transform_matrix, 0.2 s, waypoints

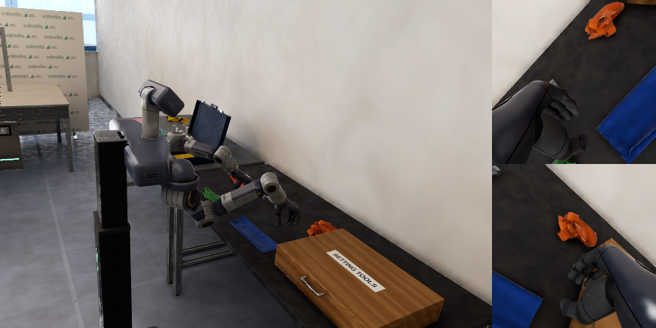R 572 -137 983, 0 0 -100, 99 11 0, 32, tips 15 24 124, 21 70 125, 4 70 125, -12 71 121, -27 73 110. L 512 152 983, 0 0 -100, -99 14 1, 32, tips 15 -24 124, 21 -70 125, 4 -71 126, -13 -71 122, -27 -73 110. Base. Camera -289 -1385 1799, 43 83 -35, 90 -43 8
right matrix: -0.106 0.994 -0.003 0.572 0.994 0.106 -0.001 -0.137 -0.001 -0.003 -1.000 0.983; gripper: 0.032; thumb: 0.015 0.024 0.124; index: 0.021 0.070 0.125; middle: 0.004 0.070 0.125; ring: -0.012 0.071 0.121; little: -0.027 0.073 0.110
left matrix: -0.140 -0.990 -0.005 0.512 -0.990 0.140 0.002 0.152 -0.002 0.005 -1.000 0.983; gripper: 0.032; thumb: 0.015 -0.024 0.124; index: 0.021 -0.070 0.125; middle: 0.004 -0.071 0.126; ring: -0.013 -0.071 0.122; little: -0.027 -0.073 0.110
base: 0.000 0.000 0.000

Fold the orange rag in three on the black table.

right matrix: -0.106 0.994 -0.007 0.571 0.994 0.106 -0.002 -0.137 -0.001 -0.007 -1.000 0.983; thumb: 0.015 0.023 0.124; middle: 0.004 0.071 0.125
left matrix: -0.131 -0.991 -0.009 0.511 -0.991 0.131 0.003 0.152 -0.002 0.010 -1.000 0.983; middle: 0.004 -0.071 0.125
base: 0.017 -0.001 0.000
